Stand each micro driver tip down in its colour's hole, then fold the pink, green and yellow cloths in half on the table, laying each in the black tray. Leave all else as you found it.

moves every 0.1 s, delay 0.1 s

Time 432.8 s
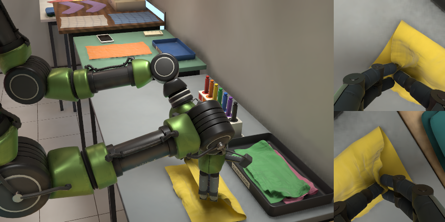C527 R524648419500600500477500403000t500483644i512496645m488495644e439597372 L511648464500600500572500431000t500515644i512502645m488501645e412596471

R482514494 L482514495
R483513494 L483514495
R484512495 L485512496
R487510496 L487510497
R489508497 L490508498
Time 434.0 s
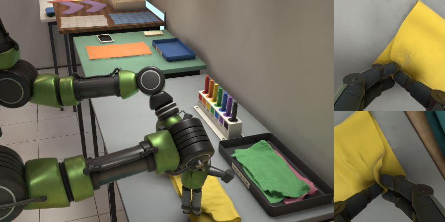C527 R516654417500600500477500403000t500483644i512496645m488495644e431599369 L504655462500600500572500431000t500515644i512502645m488501645e405598470

R498497497t500495501i500519502m500520503 L497497502t500506500i500483501m500483502
R499496497t500489502i500525502m500524503 L497496503t500513502i500475502m500478502
R498497497i500522501m500526502 L497497502t500514502i500477501m500477501
R499498497i500518500m500518500 L497498502i500484500m500484500
R498499497t500497500m500510500 L497499502i500492500m500491500
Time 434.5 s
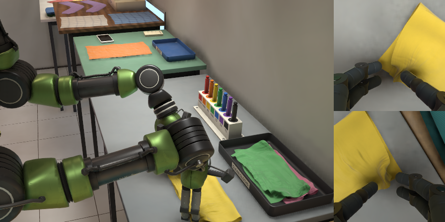C527 R516654416500600500477500403032t500473645i512522646m488523647e431599368 L503654463500600500572500431033t500527645i512477646m488477646e404598470

R498499497i500506500 L497499502
R498499497 L497499502
R499499497 L497499502
R499498498 L498498501
R500496499 L499496501
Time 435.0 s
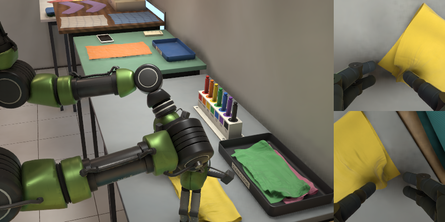C527 R516653415500600500477500403038t500472645i512527646m488527647e430599368 L502654464500600500572500431038t500529645i512473647m488473646e403598470

R501493500 L500493501
R502489500 L502489501
R503486501 L503486501
R504484501 L504484501
R504484501 L504483501
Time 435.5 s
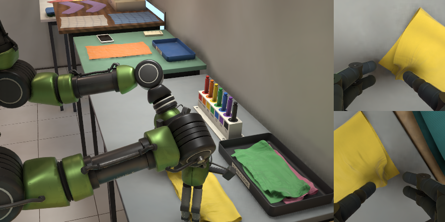C527 R517650415500600500477500403038t500472645i512527646m488527647e431599368 L503650464500600500572500431038t500529645i512473647m488473646e404598471

R504484501 L504484501
L502489501
hold
hold
hold
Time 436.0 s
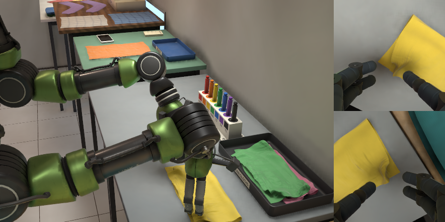C527 R518646415500600500477500403038t500472645i512527646m488527647e433598369 L504646465500600500572500431038t500529645i512473647m488473646e405598471

R499499500
hold
R500499501500498500500 L500499500500501500500
R503498501500495500500 L503499501500504500500
R506498502500491500500 L506498501500509500500
R510498502500486500500 L509498502500514500500
R513498503500482500500 L512498503500518500500
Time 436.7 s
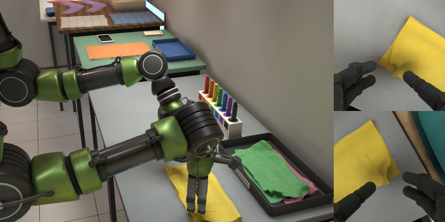C527 R520645416500600499485499401038t500472645i512527646m488527647e436598370 L506645465500600500567500426038t500529645i512473647m488473646e408597471

R515498503500478500500 L514498504500522500500
R517498503500476500500 L515498505500524500500
R518498503500475500500 L516499505500525500500
R518499503501475500500 L516499505500525500500
R518499504501474500500 L516499504500525500500
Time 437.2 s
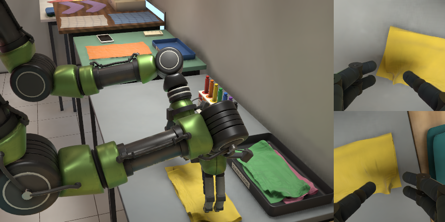C527 R527645417500600499517499401038t500472645i512527646m488527647e447595373 L512645467500600500540500408038t500529645i512473647m488473646e419594473

R518500504500474500500 L516499504500526500500
R518500504500474500500 L516500504499526500500
R518501504500475500500 L516501505499526500500
R517501504500475500500 L516501505499525500500
R517501504500476500500 L515501504500524500500
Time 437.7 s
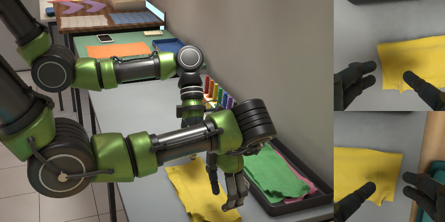C527 R534646418500600500550500413038t500472645i512527646m488527647e460589377 L519646469500600500506500400038t500529645i512473647m488473646e432588475

R515501503500477500500 L514501504500523500500
R513501503500480500500 L512501503500520500500
R510501502500484500500 L510501502500516500500
R507500502500489500500 L506500501500511500500
hold
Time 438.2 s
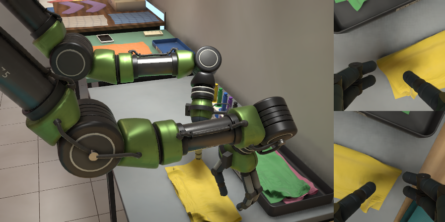C527 R540646420500600500571500429038t500472645i512527646m488527647e470582380 L524647470500600500479500402038t500529645i512473647m488473646e442581476

R501499500500497500500
L499499500
hold
hold
R499502500 L499503501
R498506500 L499506501
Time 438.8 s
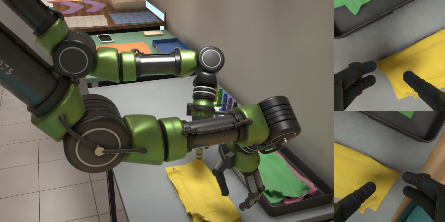C527 R540646420500600500573500431038t500472645i512527646m488527647e471581381 L524647470500600500477500403038t500529645i512473647m488473646e443581476

R498511500 L498511501
R497515500 L498514500
R497517500 L497517500
R498518500 L498518500500501499500
R498516500 L498516500
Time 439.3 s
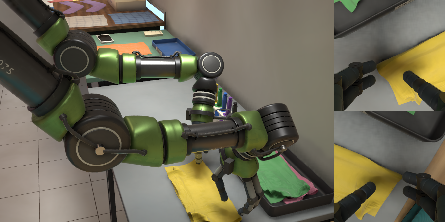C527 R540652420500600500573500431038t500472645i512527646m488527647e471581381 L524652470500600500477500403038t500529645i512473647m488473646e444580477

R499512500 L498512500
R499507499 L498507500
hold
hold
hold
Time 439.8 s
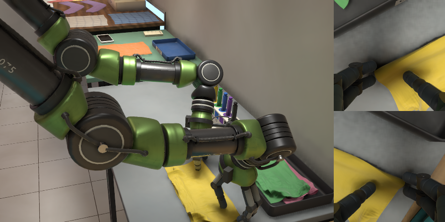C527 R540656420500600500573500431038t500472645i512527646m488527647e472580381 L524656470500600500476500403038t500529645i512473647m488473646e444580477

R498499500
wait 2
R499500500 L499500500
R499501500 L499501500
R499502500
R499503500 L499502500
R499503500
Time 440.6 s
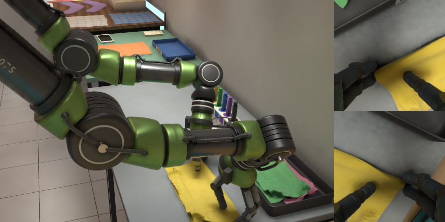C527 R540657420500600500573500431038t500472645i512527646m488527647e472580381 L524657470500600500476500403038t500529645i512473647m488473646e444580477

R499503500
R499503500 L499501500
R499503500
L499501500
R498503501t500499501 L499501499
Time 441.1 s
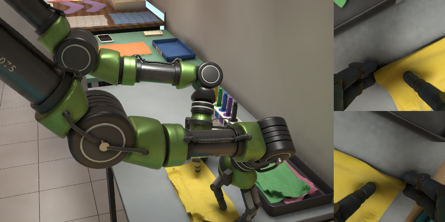C527 R540657420500600500573501431038t500472645i512527646m488527647e473580381 L524657470500600500476500403038t500529645i512473647m488473646e445579477

R498502502 L500501498
R498502503m500501500 L500501497
R498502503 L500502496
R498503503t500497501 L500502496
R497503504 L500502496
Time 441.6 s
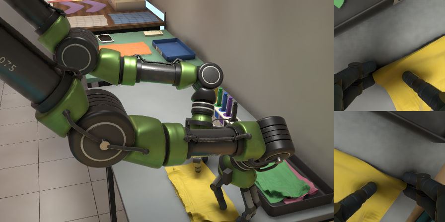C527 R540657421500600500573501432037t500474645i512527646m488528647e473579382 L524658469500600500476500403037t500527645i512472647m488473646e445579477

R497502504t500496501 L501501496t500502501
L500501496t500503501
Rt500495501
Lt500504501
hold
Rt500495501 Lt500505501
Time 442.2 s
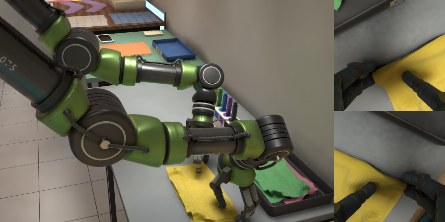C527 R539657422500600500573500431038t500472645i512527646m488528647e473580382 L524658468500600500476500403038t500527645i512472647m488473646e445579476

Li500502500
Rt500501501i500496500m500496500 Lt500498501i500505500m500503500
Rt500504501m500495500 Lt500496501i500505500m500504501
Rt500504500i500495500m500495500 Lt500496500i500505500m500504500
R498503499t500505500i500495500m500495500 Lt500495500i500505500m500505500
Rt500505500i500496500m500495500 L500502500t500494500i500505500m500505500
Rt500505500i500496500m500495500 Lt500499500i500505500m500505500
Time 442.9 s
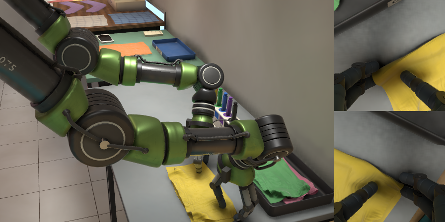C527 R539657422500600501573501431029t500475645i512521646m488522647e473580382 L524657468500600499476499403029t500524646i512478647m488478647e445579476

Rt500505500i500496500m500495500 L500503501i500505500m500505500
Rt500501500i500496500m500495500 Li500505500m500505500
Ri500496500m500495500 L500502501i500505500m500505500
Rt500499500i500496500m500495500 Li500505500m500505500
Ri500496500m500494500 Lt500499500i500505500m500505500
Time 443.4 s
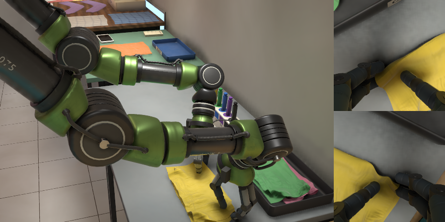C527 R539657422500600501573501431021t500477645i512516646m488515647e473580382 L524658468500600499476499403023t500525646i512486647m488485647e446578476

Ri500495500m500494500 Li500505500m500506500
R499502499i500495500m500494500 L499501500t500499500i500505500m500506500
Ri500495500m500494499 Li500505500m500506500
Ri500495500m500494499 L499502499i500506500m500507499
R499503499i500495500m500494500 Li500506500m500507499
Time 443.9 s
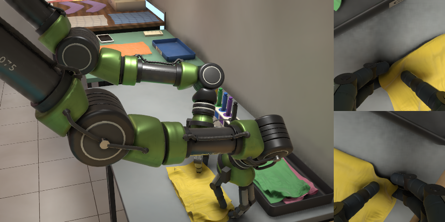C527 R539657422500600501573501431014t500477645i512509647m488507647e473580382 L525657469500600500476500403017t500525646i512493647m488489648e446579476

Ri500495500 Li500506500m500508499
Ri500495500m500496500 Lm500506500
R499502499i500495500 Lm500506499
Rt500503500i500498499m500497499 Lt500494499i500505498m500503498
Rt500508498i500495497m500494497 Lt500489497i500509496m500506497
